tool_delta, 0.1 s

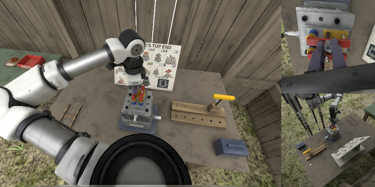R -27 434 338, 0 100 0, -14 0 99, 14. Base. Head 0 54. Camera 695, 0 81 59, 100 0 0

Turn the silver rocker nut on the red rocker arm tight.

R500500500501500564486 B500500500
